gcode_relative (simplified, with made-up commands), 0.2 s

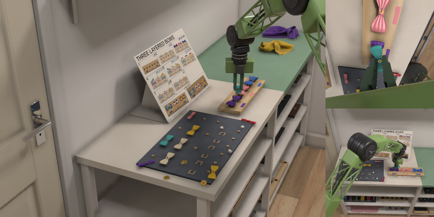R 936 -249 83, 0 1 -100, -66 -75 0, 14. Base. Camera -325 1056 910, 72 -52 -45, -60 -80 -3

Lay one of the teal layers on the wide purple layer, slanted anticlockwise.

G91 G1 X0.0 Y0.0 Z0.0 A0.0 B0.0 C0.5 S0.0
